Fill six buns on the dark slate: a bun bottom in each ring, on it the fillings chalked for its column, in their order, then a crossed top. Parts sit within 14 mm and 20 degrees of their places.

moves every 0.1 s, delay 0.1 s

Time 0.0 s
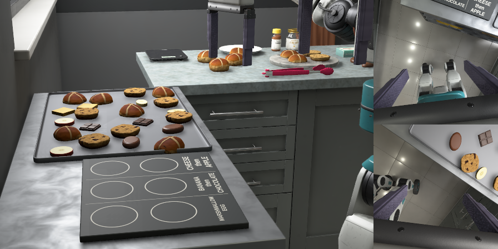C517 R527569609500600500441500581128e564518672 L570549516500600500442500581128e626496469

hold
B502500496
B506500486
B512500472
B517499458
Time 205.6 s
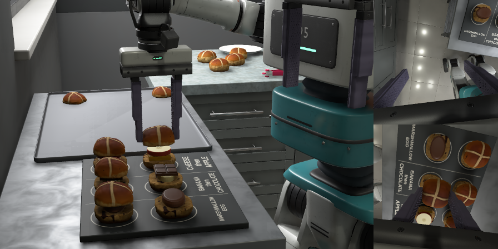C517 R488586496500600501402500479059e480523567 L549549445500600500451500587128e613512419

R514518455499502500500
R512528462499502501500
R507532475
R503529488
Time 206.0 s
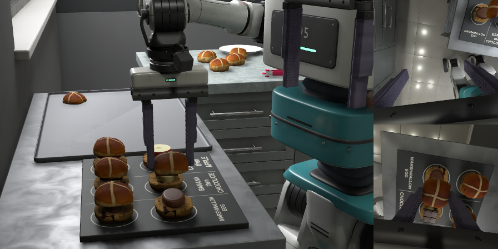C517 R494594478500600501402500482059e487529551 L549549445500600500451500587128e613512419

R500521497499501500500e499508500
R499513500
R499505500499500500500
hold
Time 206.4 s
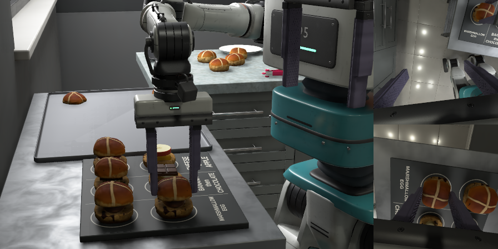C517 R494602476500600500401500484059e487532551 L549549445500600500451500587128e613512419

hold
hold
R500500500500500500525
hold
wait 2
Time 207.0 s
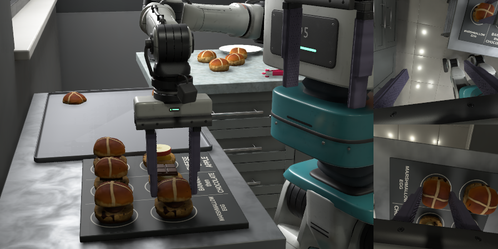C517 R494602476500600500401500483059e487532551 L549549445500600500451500587128e613512419

hold
hold
R500496500
R500488500
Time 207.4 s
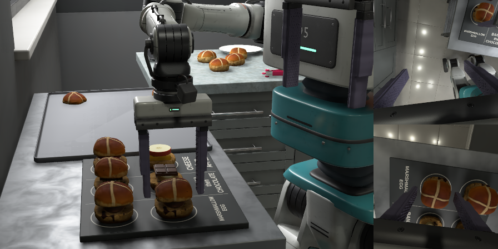C517 R494602476500600500401500483084e487532551 L549549445500600500451500587128e613512419

R498477503500501500500
R496466509500502500500
R492466520499506500500
R485474534499511500500e483484538
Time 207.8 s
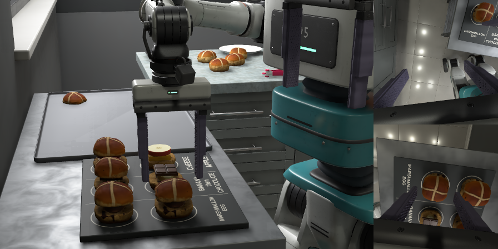C517 R494593478500600500401500485084e486528553 L549549445500600500451500587128e613512419

R480485545499513500500e480488547
R479494549499514499500e480495553
R479500549498515499500e483500553
R479503549498516500500e487502554
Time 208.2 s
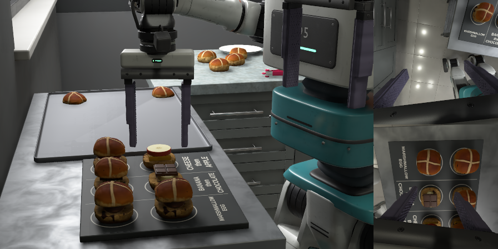C517 R485585498500600496400500506084e476523578 L549549445500600500451500587128e613512419

R478505550499516500500e492502553
R478504550499515500500
R479504549499515500500
R479504549499515500500
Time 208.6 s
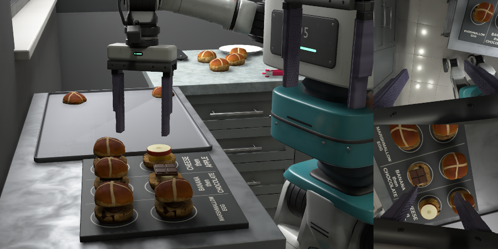C517 R475587519498600493404500529084e474525602 L549549445500600500451500587128e613512419

R479504549499515500500
R479504549499515501500e511505549
R479504549499515501500
R479504549499515501500
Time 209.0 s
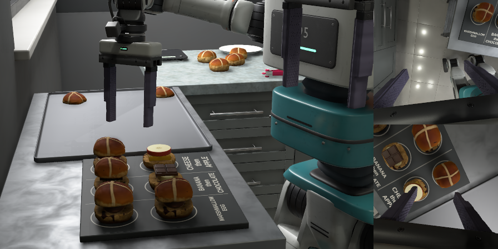C517 R467589538496600491412500547084e477527619 L549549445500600500451500587128e613512419

R478504550499515501500
R478504550499515501500
R478504549500515501500
R479504549500515501500
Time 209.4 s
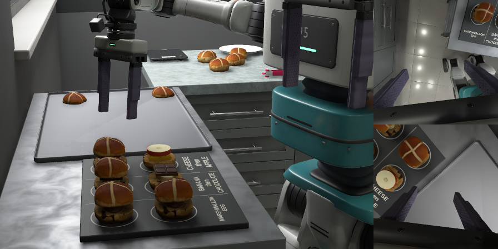C517 R457590563492599490427501568084e488533641 L549549445500600500451500587128e613512419

R478504549499515502500
R478504550499515502500
R478503550499515502500
R478503550500516502500
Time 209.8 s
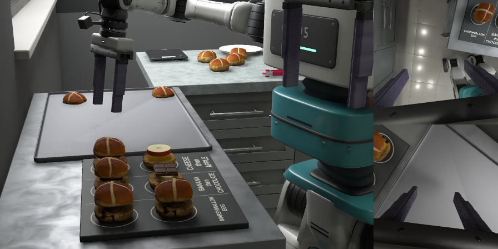C517 R448592584487599491444501583084e498538654 L549549445500600500451500587128e613512419

R479504550500516502500
R478504549500515502500
R478504549500515502500
R478504550500516502500
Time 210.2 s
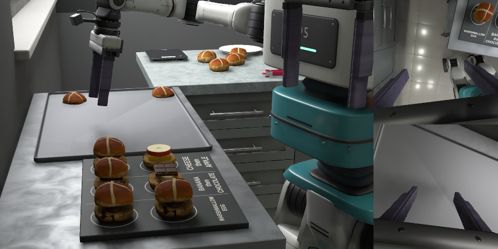C517 R439594603484598493462500593084e505540659 L549549445500600500451500587128e613512419

R478504550500516502500
R478504550500515503500
R478504550500515503500
R478503550500515502500
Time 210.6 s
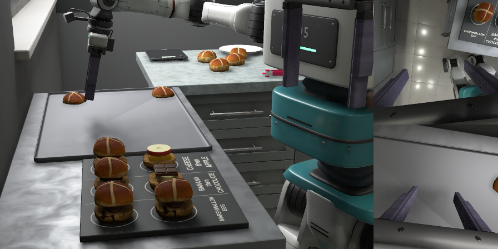C517 R429596628479598497488501599084e510542662 L549549445500600500451500587128e613512419

R478504551501516502500
R478504550501516503500
R478504550501515503500
R478505550501515503500
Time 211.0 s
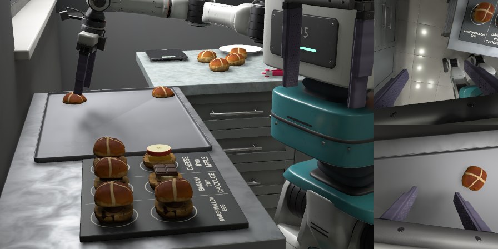C517 R419597650476597502511501599084e508541661 L549549445500600500451500587128e613512419

R479507547501515502500
R480508541501513502500
R485509531501510502500e487496490 Le501500500
R491508518501506502500
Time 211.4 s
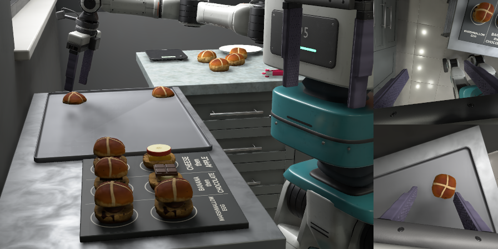C517 R412600668475597507529501596084e503541658 L549549445500600500451500587128e613512419

R495504508
R499503502501501500500
hold
hold
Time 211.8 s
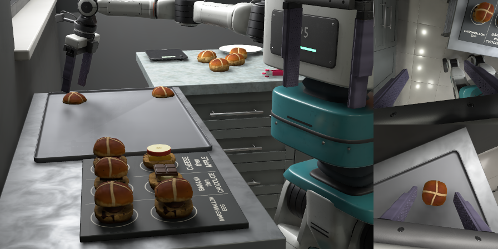C517 R409603673474596509535500594084e501540656 L549549445500600500451500587128e613512419

hold
R499506500
R499513500
R499519500
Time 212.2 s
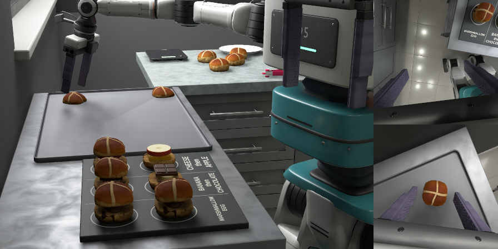C517 R409603673474596510535500594084e501540656 L549549445500600500451500587128e613512419

R500520500
R500516500
R500509500
R500504500
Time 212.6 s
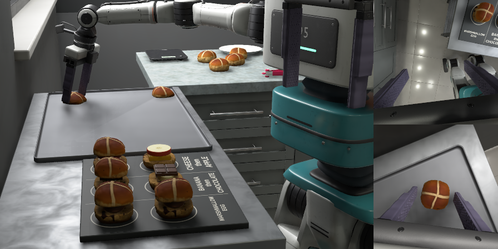C517 R409612673474596510535500594084e501542656 L549549445500600500451500587128e613512419

hold
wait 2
R500500500500500500473
hold
hold
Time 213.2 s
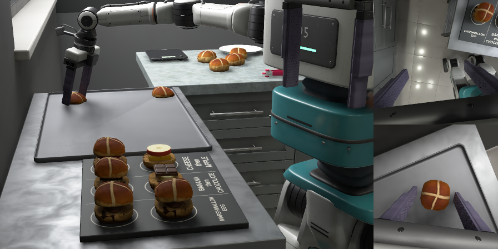C517 R409612673474596510535500594084e501542656 L549549445500600500451500587128e613512419

hold
hold
hold
R500495499
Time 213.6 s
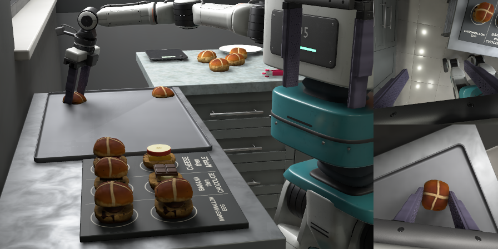C517 R409612673474596510535500594057e501542656 L549549445500600500451500587128e613512419

R501487498500499500500
R505479491500496500500
R511474478500492500500
R514476472500490500500
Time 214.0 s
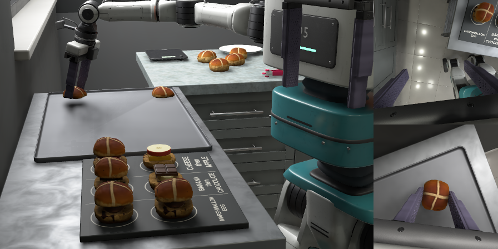C517 R411606670474596509531500595057e502541657 L549549445500600500451500587128e613512419

R512485475500491500500
R508494483500494500500
R504499492
R501500498
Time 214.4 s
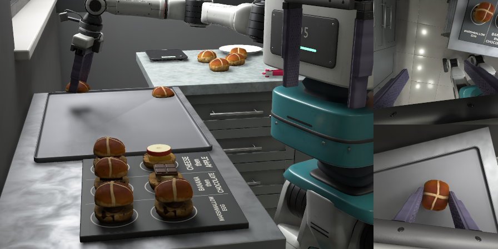C517 R415600660472596506520500598057e508542661 L549549445500600500451500587128e613512419

hold
hold
R505498489500496500500
R511496476500491500500
R518494464500487500500
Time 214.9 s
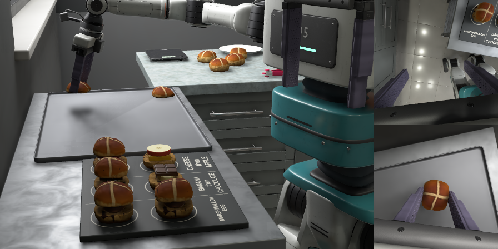C517 R416600657472596505516500599057e509542662 L549549445500600500451500587128e613512419

R522494455500484499500
R523495451500482499500
R523496451499482499500e507505504
R524496450499482500500e504505502 Le499502500
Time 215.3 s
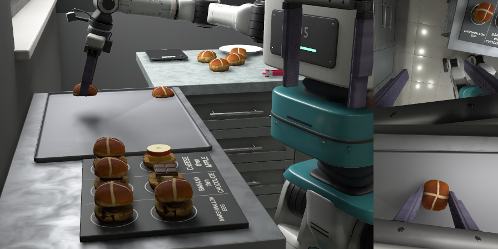C517 R426597638472596499492499600057e514543664 L549549445500600500451500587128e613512419

R524496450499482500500
R524495450499482499500
R524496451500482499500
R523496450500482500500
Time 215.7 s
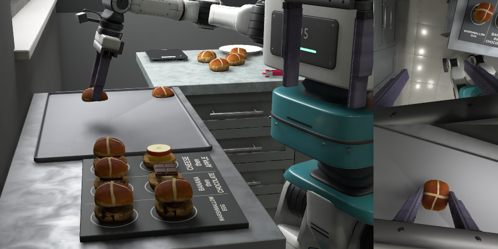C517 R436595616474596491466500594057e515544665 L549549445500600500451500587128e613512419

R523496450499482499500
R524496450499482499500
R524496451499483500500
R523495451499483500500
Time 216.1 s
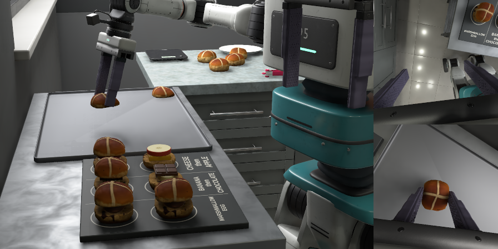C517 R446594595477596484442500582057e510542662 L549549445500600500451500587128e613512419

R523495451500482499500e478491484
R524496451500482499500e477488482
R524496451499482500500e477487479
R524496451499482500500
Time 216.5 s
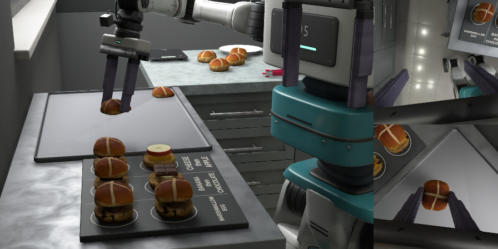C517 R457592573482596479423500564057e501539656 L549549445500600500451500587128e613512418

R523495451500483500500
R523496451500483500500
R523496450499482500500e475487465
R523496451499482499500e477486463
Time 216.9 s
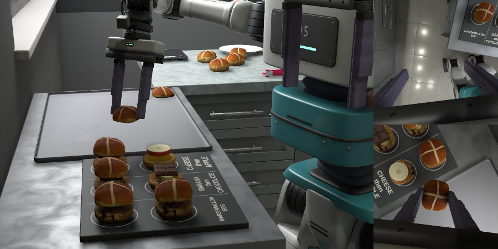C517 R467590552488596475409499541057e489534644 L549549445500600500451500587128e613512418

R523495452499483499500e479487460
R524495451499483500500
R523496451499483500500
R523498451499482500500
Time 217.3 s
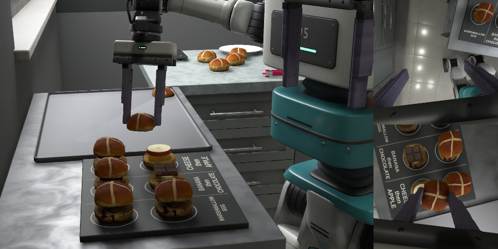C517 R477588531495596473401500516057e480528626 L549549445500600500451500587128e613512419

R523502452500482500500
R522510454500484500500e491498453
R520517458499486500500
R514523471499490500500
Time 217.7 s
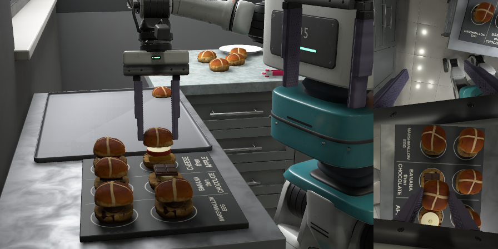C517 R487591510503596473400500491057e474527605 L549549445500600500451500587128e613512419

R507525485499494500500
R502519496
R500512500
hold
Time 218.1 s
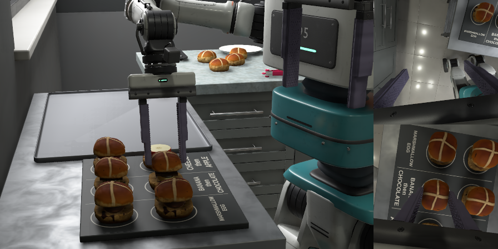C517 R490600504505596473402500482057e473531596 L549549445500600500451500587128e613512419

hold
R499500500
hold
R500500500500500500527
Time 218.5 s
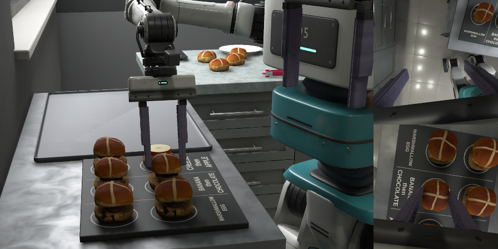C517 R489600504505596473402500483057e473532596 L549549445500600500451500587128e613512419

hold
hold
hold
hold
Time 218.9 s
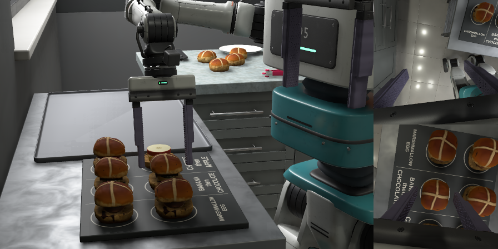C517 R490600504505596473402500483084e473532596 L549549445500600500451500587128e613512419

hold
R500499500
R500492500
R499483502500501500500
R496476513500503500500
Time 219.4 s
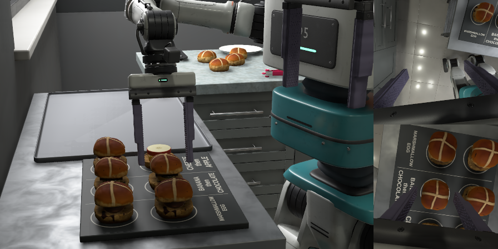C517 R490598504505596473402500483084e473531596 L549549445500600500451500587128e613512419

R494475525501505500500
R490482540502508500500e506489535
R488492550503510500500
R487499555503511500500
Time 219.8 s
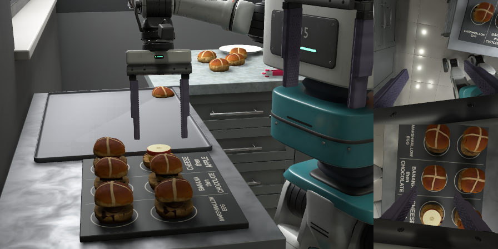C517 R486589517502597474400500492084e474527606 L549549445500600500451500587128e613512419

R488502555503511500500
R489503555503511500500
R489504556503511500500
R490504556503512499500e527508548
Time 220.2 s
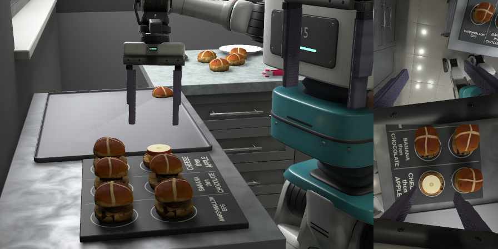C517 R481590541498597477400500509084e481529629 L549549445500600500451500587128e613512419

R491504556503512499500
R492504555503511499500
R492504556503511499500
R493504556504511499500
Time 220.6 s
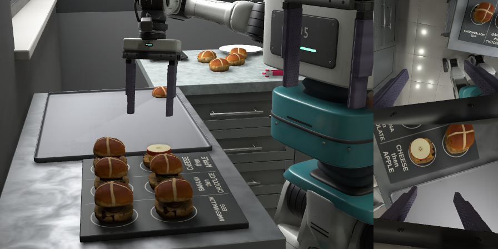C517 R477592565495598481404501526084e494535649 L549549445500600500451500587128e613512419

R494504556504512499500
R494504556503512499500
R495504556503511499500
R496504556503511499500
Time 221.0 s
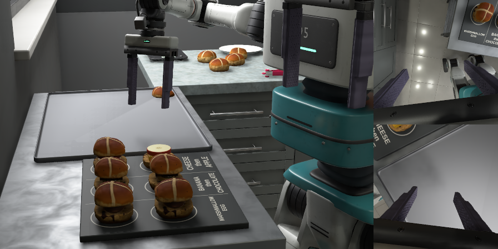C517 R475594593494599486411501545084e516544665 L549549445500600500451500587128e613512419

R496503556503512499500e537517514
R497503557503512499500
R498504556503511499500
R500504556503511499500
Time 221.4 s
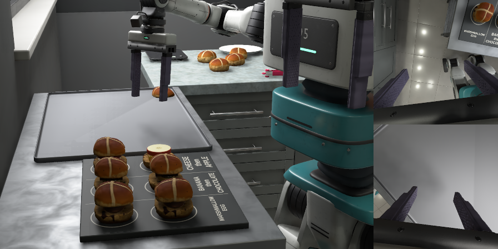C517 R474595615493599490418501558084e529549670 L549549445500600500451500587128e613513419

R501504556503511498500e530500505
R500503556503512498500e529490505
R501504556503512498500e526488504
R502504556503511498500e524487503
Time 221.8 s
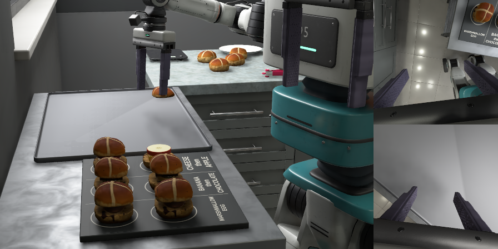C517 R474596639495600494430501571084e543549672 L549549445500600500451500587128e613512419

R503503556502511499500
R504503556502511499500
R504504556502511498500
R505505555502512498500
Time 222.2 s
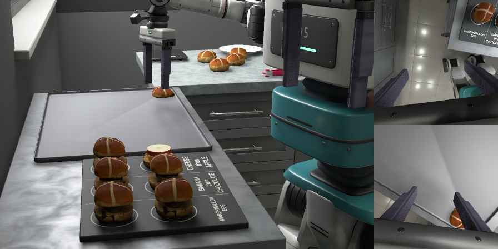C517 R476598663497600497442501582084e551545673 L549549445500600500451500587128e613512419

R506506554502511498500
R506507550502510498500e499500500
R505508542502509499500e497503500
R503509527502506499500
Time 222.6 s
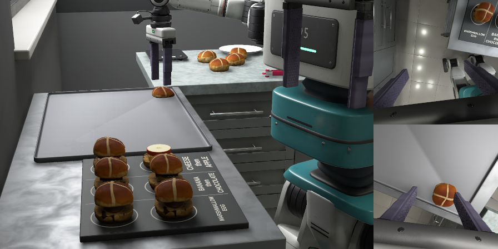C517 R478601686499600498456501590084e552544673 L549549445500600500451500587128e613512419

R502508513
R500505505
hold
hold
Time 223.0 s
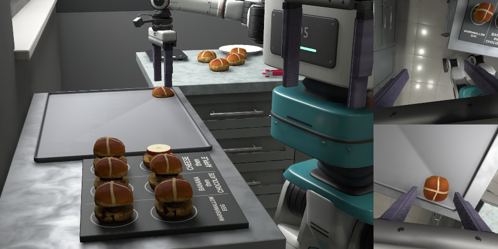C517 R479603692500600500460500591084e551545673 L549549445500600500451500587128e613512419

hold
R500506500500499500500
R500512501500497500500
R500518501
R499520500
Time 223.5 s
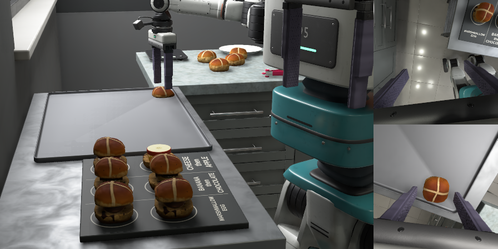C517 R479606692500600500458500591084e551545673 L549549445500600500451500587128e613512419

R499515500
R500509500
hold
hold
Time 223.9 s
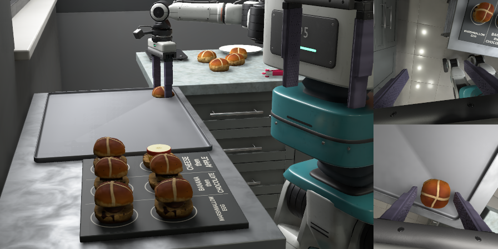C517 R479613692500600500457500590084e552546673 L549549445500600500451500587128e613512419

R500500500
hold
R500500500500500500474
hold
hold
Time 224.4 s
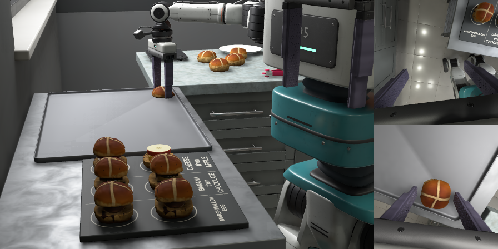C517 R479613692500600500457500590082e552546673 L549549445500600500451500587128e613512419

hold
R500499500
R500492499
R500484496500499500500
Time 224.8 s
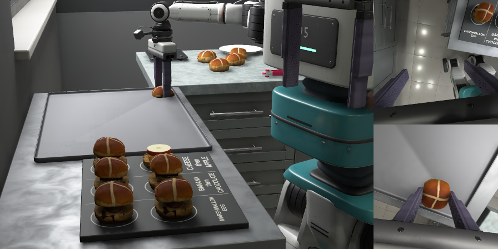C517 R479612692500600500457500590058e552546673 L549549445500600500451500587128e613512419

R499477485500496500500
R497474474500493500500
R498480472500493500500
R499490477500495500500e499502500
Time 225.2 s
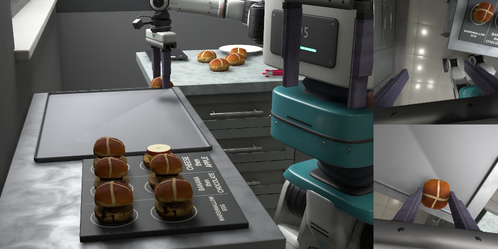C517 R478602683500600500450500587058e552544673 L549549445500600500451500587128e613512419

R499497488
R499499496
hold
hold
R499498488500497500500
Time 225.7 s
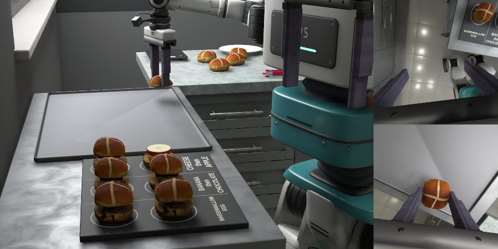C517 R478601680500600500448500586058e552545673 L549549445500600500451500587128e613512419

R498496473500493500500
R498495458500490500500
R498496448500488500500
R498497444499487499500e487502500
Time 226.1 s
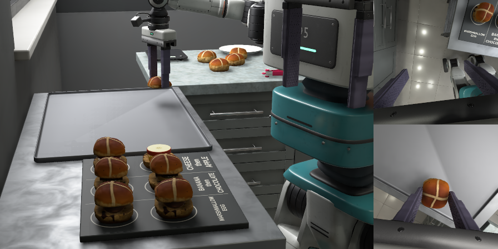C517 R477599666500600501439499579058e551544673 L549549445500600500451500587128e613512419

R498497443499487499500e483502500
R498497444499487500500e479499499
R499497443499487500500e476499498
R500497443499487500500e471499497
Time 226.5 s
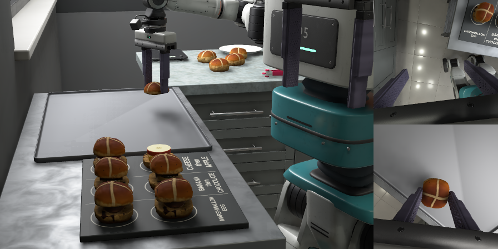C517 R476598645500600501426500567058e545544673 L549549445500600500451500587128e613512419

R500497444499487500500e468497495
R501498444499486499500e462498492
R501497443499486500500
R502498443499487500500
